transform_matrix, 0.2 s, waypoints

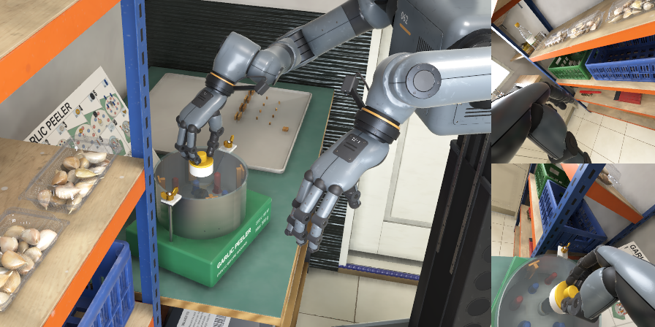R 559 -7 228, -2 1 -100, 88 47 -1, 21, tips 17 27 124, 25 63 124, 6 64 124, -13 42 57. L 427 431 384, -1 -1 -100, -87 -50 1, 96, tips 17 13 122, 29 -106 123, 6 -107 125, -18 -107 121. Base. Camera 690 1153 958, -16 -83 -54, -98 17 3
right matrix: -0.471 0.882 -0.018 0.559 0.882 0.471 0.014 -0.007 0.021 -0.010 -1.000 0.228; gripper: 0.021; thumb: 0.017 0.027 0.124; index: 0.025 0.063 0.124; middle: 0.006 0.064 0.124; ring: -0.013 0.042 0.057
left matrix: 0.498 -0.867 -0.005 0.427 -0.867 -0.498 -0.005 0.431 0.002 0.007 -1.000 0.384; gripper: 0.096; thumb: 0.017 0.013 0.122; index: 0.029 -0.106 0.123; middle: 0.006 -0.107 0.125; ring: -0.018 -0.107 0.121
base: 0.000 0.000 0.000

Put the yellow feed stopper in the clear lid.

right matrix: -0.471 0.882 -0.018 0.559 0.882 0.471 0.015 -0.007 0.022 -0.009 -1.000 0.229; gripper: 0.047; thumb: 0.017 0.013 0.123; index: 0.027 0.079 0.124; middle: 0.006 0.079 0.124; ring: -0.013 0.040 0.063
